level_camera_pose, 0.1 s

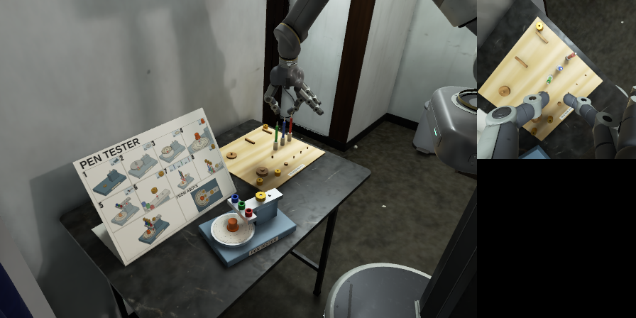R 161 550 1119, 1 99 15, 100 0 -8, 23, tips 0 -24 176, 30 122 159, 0 22 178, -30 125 157. Base. Camera 745, 0 57 82, 100 1 0
R540638530501599515600500492023t500500500i500500500m500500500r500500500 B500500500

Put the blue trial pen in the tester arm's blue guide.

R543642540502599517599500489023i500503498
